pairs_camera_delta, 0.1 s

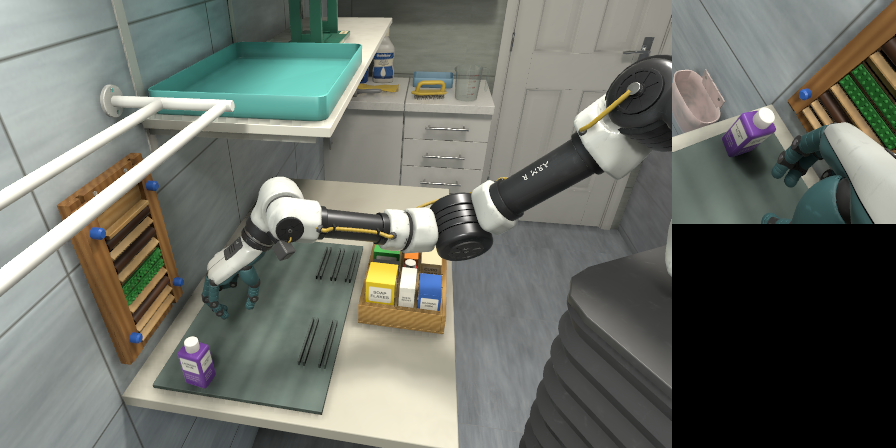R -185 153 837, 2 84 54, -95 18 -24, 32, tips 14 23 124, 24 70 125, 6 70 125, -10 40 66, -22 39 60. Base. Camera 696, -2 -84 -54

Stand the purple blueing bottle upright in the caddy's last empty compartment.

position x=-27 y=+3 z=-30 rotation rx=-0.4 ry=+13.3 rz=+8.1 thumb thumb_x=+0 thumb_y=+0 thumb_z=+0 index index_x=+0 index_y=-1 index_z=+0 middle middle_x=+0 middle_y=+0 middle_z=+0 ring ring_x=+0 ring_y=+0 ring_z=+0 little little_x=+0 little_y=+0 little_z=+0 | base forward=+0 left=+0 turn_left=+0.0
